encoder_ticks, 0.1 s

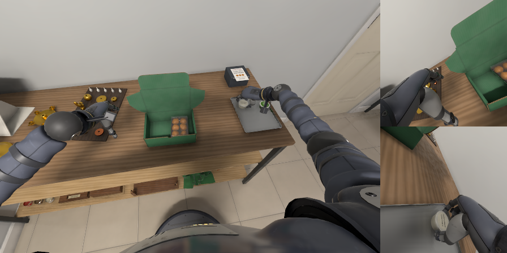R joints 39 39 -31 47 92 -46 -79, 664 -407 827, 29 -4 -96, 67 72 17, 30, tips 15 15 124, 16 75 125, 6 45 63, -10 42 56, -22 41 51. L joints 30 53 -41 123 28 -68 56, 526 211 980, 17 -14 -98, -98 0 -17, 96, tips 15 12 123, 21 -104 125, 4 -107 125, -12 -107 122, -28 -104 102. Torso joints 762. Base. Head -10 55. Camera 121 -13 1462, 56 -10 -82, -17 -98 0
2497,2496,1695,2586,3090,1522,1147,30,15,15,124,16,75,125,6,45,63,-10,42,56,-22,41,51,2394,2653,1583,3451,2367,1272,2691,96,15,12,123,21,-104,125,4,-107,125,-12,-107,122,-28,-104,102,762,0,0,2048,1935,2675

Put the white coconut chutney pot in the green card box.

2497,2525,1689,2644,3072,1512,1205,15,16,23,123,16,67,124,6,45,63,-11,42,56,-21,41,51,2393,2654,1583,3452,2367,1272,2691,96,15,12,123,21,-105,124,4,-107,125,-12,-107,122,-28,-104,102,762,0,0,2048,1935,2675
